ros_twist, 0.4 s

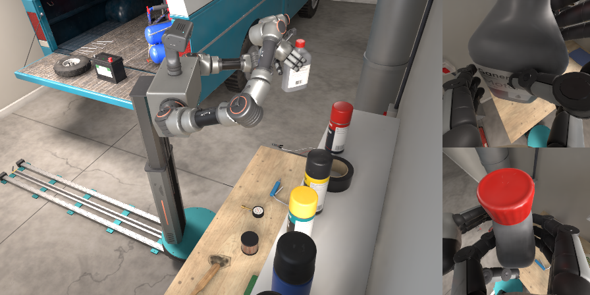R 594 -16 1520, 65 36 -67, 45 -89 -5, 51, tips 0 -36 145, 23 32 146, 0 33 146, -23 32 146. L 585 11 1477, 48 -68 -55, -81 -58 1, 124, tips 0 71 145, 23 -74 147, 0 -71 147, -23 -67 147. Base. Camera 446 -1397 2193, -11 76 -64, 99 10 -6

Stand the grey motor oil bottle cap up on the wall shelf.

right_twist: {linear: {x: 0.000, y: 0.000, z: 0.000}, angular: {x: 0.00, y: 0.00, z: 0.00}}
right_gripper: {position: 0.036}
right_thumb: {thumb_x: 0.000, thumb_y: 0.000, thumb_z: 0.000}
right_index: {index_x: 0.000, index_y: 0.000, index_z: 0.000}
right_middle: {middle_x: 0.000, middle_y: 0.000, middle_z: 0.000}
right_ring: {ring_x: 0.000, ring_y: 0.000, ring_z: 0.000}
left_twist: {linear: {x: -0.012, y: 0.015, z: 0.012}, angular: {x: 0.00, y: 0.00, z: 0.00}}
left_gripper: {position: 0.126}
left_thumb: {thumb_x: 0.000, thumb_y: 0.006, thumb_z: 0.000}
left_index: {index_x: 0.000, index_y: 0.000, index_z: 0.000}
left_middle: {middle_x: 0.000, middle_y: -0.006, middle_z: 0.000}
left_ring: {ring_x: 0.000, ring_y: -0.010, ring_z: 0.001}
cmd_vel: {linear: {x: 0.000, y: 0.000}, angular: {z: 0.000}}
